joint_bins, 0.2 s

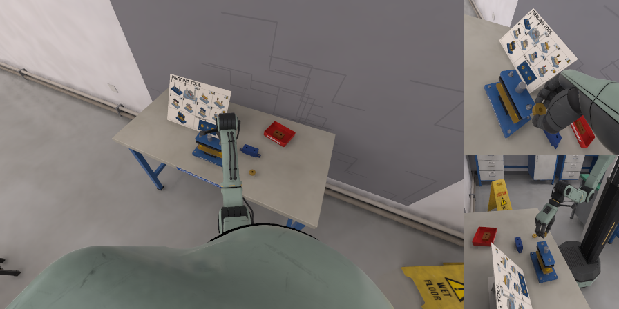R joints -34 25 93 0 -81 -1, 606 378 1000, 0 0 -100, 82 57 0, 25, tips 19 34 149, 31 77 150, 8 78 150, -13 51 67. Torso joints 742. Base. Camera 94 36 1713, 51 29 -81, 49 -87 0

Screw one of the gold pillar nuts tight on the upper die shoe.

119 143 108 136 132 114 21 128 128 128 128 128 128 128 128 128 128 128 128 128 128 128 128
